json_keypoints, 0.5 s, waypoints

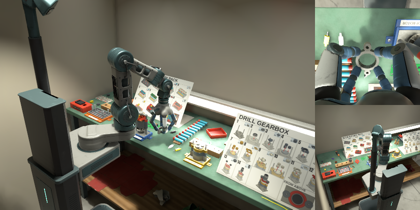R 406 -184 80, 0 0 -100, 71 70 0, 51, tips 0 -35 157, 34 0 157, 0 35 157, -36 0 157. Base. Camera -611 -928 791, 72 56 -41, 62 -79 1
{"arm": {"points": [406.0, -184.6, 200.0, 380.9, -209.2, 79.9, 431.3, -159.6, 80.0], "thumb": [0.0, -34.6, 157.0], "index": [34.3, 0.0, 157.1], "middle": [0.0, 35.1, 157.3], "ring": [-35.5, 0.0, 157.2]}, "base": [0.0, 0.0, 0.000]}

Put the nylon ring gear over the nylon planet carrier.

{"arm": {"points": [394.9, -265.8, 243.6, 368.0, -272.9, 123.5, 422.5, -258.0, 123.8], "thumb": [0.0, -24.1, 153.8], "index": [18.9, 0.0, 151.5], "middle": [0.0, 19.8, 152.0], "ring": [-19.8, 0.0, 151.8]}}
